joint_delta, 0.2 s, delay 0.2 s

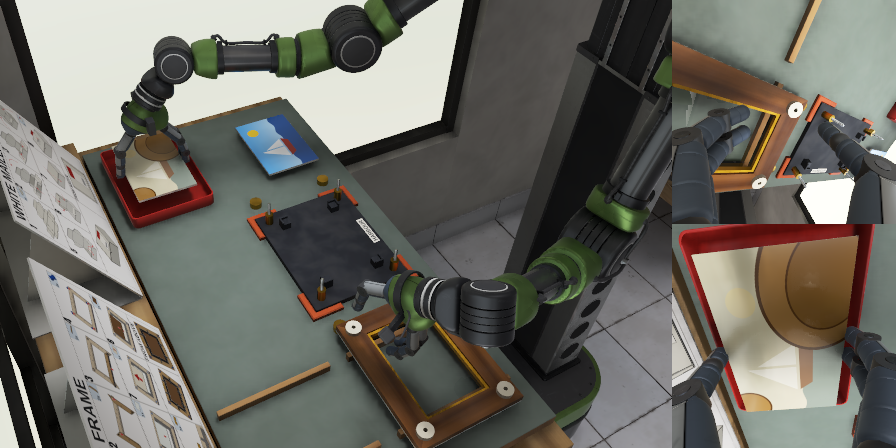R joints 17 47 47 12 -55 160, 775 -406 942, 1 -1 -100, -100 1 -1, 117, tips 0 -67 146, 12 67 147, -12 67 147. L joints 14 16 97 65 -93 114, 600 188 986, 16 -41 -90, 33 -84 44, 70, tips 0 44 146, 12 -43 146, -12 -43 146. Torso joints 666. Base. Camera 1028 716 1886, -38 -60 -71, -87 49 5

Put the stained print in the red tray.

R512523405553553466485t500505501i500497501m500494502 L500500500500500500499t500500500i500500500m500500500 B500500500
